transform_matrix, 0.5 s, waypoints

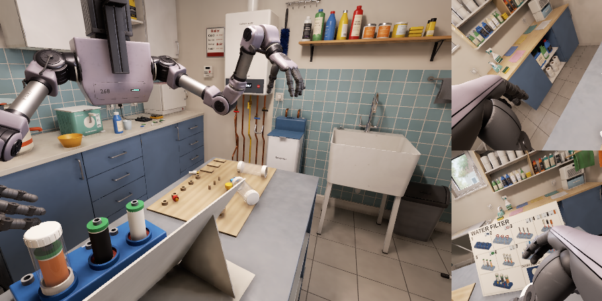R 642 -324 251, -7 83 -55, 100 9 0, 64, tips 15 7 124, 24 86 126, 5 86 125, -11 40 66, -27 37 59. L 592 425 424, 0 0 -100, -100 0 0, 96, tips 15 12 123, 26 -105 124, 5 -106 125, -16 -106 122, -40 -102 103. Base. Camera 1157 -263 496, -75 58 -33, 61 79 1
right matrix: -0.050 0.996 -0.069 0.642 0.547 0.085 0.833 -0.324 0.835 0.004 -0.550 0.251; gripper: 0.064; thumb: 0.015 0.007 0.124; index: 0.024 0.086 0.126; middle: 0.005 0.086 0.125; ring: -0.011 0.040 0.066; little: -0.027 0.037 0.059
left matrix: 0.000 -1.000 0.000 0.592 -1.000 0.000 0.001 0.425 -0.001 0.000 -1.000 0.424; gripper: 0.096; thumb: 0.015 0.012 0.123; index: 0.026 -0.105 0.124; middle: 0.005 -0.106 0.125; ring: -0.016 -0.106 0.122; little: -0.040 -0.102 0.103
base: 0.000 0.000 0.000

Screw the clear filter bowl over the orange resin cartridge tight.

right matrix: -0.352 0.917 -0.186 0.641 0.808 0.398 0.435 -0.320 0.473 0.003 -0.881 0.251; gripper: 0.063; middle: 0.005 0.087 0.125; ring: -0.012 0.040 0.065
left matrix: 0.000 -1.000 0.000 0.592 -1.000 0.000 0.000 0.425 0.000 0.000 -1.000 0.424
